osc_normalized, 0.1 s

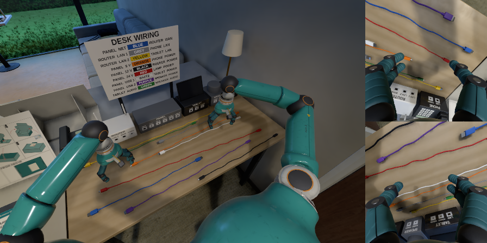R 488 -266 141, -1 0 -100, 34 94 -1, 92, tips 0 -57 146, 12 52 147, -12 52 147. L 492 254 145, 0 -1 -100, -34 94 -1, 92, tips 0 58 146, 12 -52 147, -12 -52 147. Base. Camera 82 175 754, 61 -33 -72, -49 -87 -1

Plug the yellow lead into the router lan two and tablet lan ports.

[0.000, 0.000, 0.000, 0.000, 0.000, 0.000, -0.21, 0.000, 0.014, -0.002, 0.000, -0.018, -0.021, 0.000, -0.018, -0.021, 0.000, 0.000, 0.000, 0.000, 0.000, 0.000, -0.20, 0.000, -0.014, 0.001, 0.000, 0.020, -0.021, 0.000, 0.020, -0.021, 0.000, 0.000, 0.000]
